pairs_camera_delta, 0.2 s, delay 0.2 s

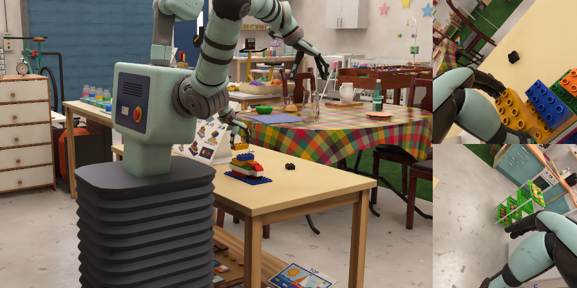R 275 -203 1565, 0 98 21, 99 -3 14, 81, tips 13 -10 103, 18 89 104, 3 90 105. L 94 2 2079, 0 98 21, -83 11 -54, 58, tips 13 -3 105, 17 -74 105, 4 -74 105. Base. Camera 563, 0 -98 -21

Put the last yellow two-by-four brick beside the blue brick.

R: position x=+0 y=+0 z=+0 thumb thumb_x=+0 thumb_y=+0 thumb_z=+0 index index_x=+0 index_y=+0 index_z=+0 | L: position x=+2 y=+5 z=+1 rotation rx=+0.6 ry=+0.5 rz=+0.2 grip=-14 thumb thumb_x=+0 thumb_y=-22 thumb_z=-1 index index_x=+0 index_y=+12 index_z=+0 middle middle_x=+0 middle_y=+8 middle_z=-1 | base forward=+0 left=+0 turn_left=+0.0
